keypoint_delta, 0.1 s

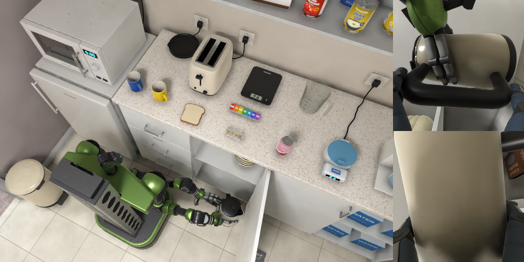R 186 1969 442, 74 41 53, -55 -7 83, 126, tips 0 -79 143, 12 77 144, -12 78 143. L 104 1981 504, 91 8 -41, -8 100 3, 126, tips 0 96 131, 12 -93 135, -12 -92 134. Camera 2430, -1 88 47, 100 1 0

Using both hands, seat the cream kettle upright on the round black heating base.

R499496500497499504502501496t500528508i500480506m500484506 L502497498502497500497497501t500495504i500500500m500502502
